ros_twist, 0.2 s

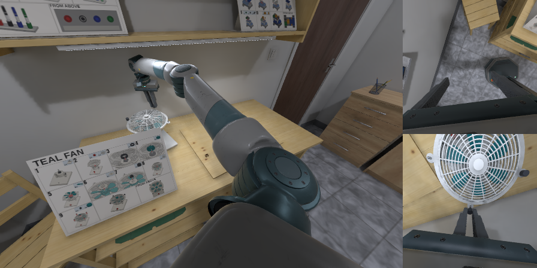R 802 -546 187, 10 -19 -98, 87 50 0, 15. L 378 532 386, 0 0 -100, 0 -100 0, 128. Base. Head -56 40. Camera 103 -70 605, 43 -63 -64, -83 -56 0

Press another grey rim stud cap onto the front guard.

right_twist: {linear: {x: 0.003, y: 0.000, z: -0.014}, angular: {x: 0.00, y: 0.00, z: 0.00}}
right_gripper: {position: 0.000}
left_twist: {linear: {x: 0.000, y: 0.000, z: 0.000}, angular: {x: 0.00, y: 0.00, z: 0.00}}
left_gripper: {position: 0.128}
cmd_vel: {linear: {x: 0.000, y: 0.000}, angular: {z: 0.00}}
head: {pan: 0.00, tilt: 0.00}
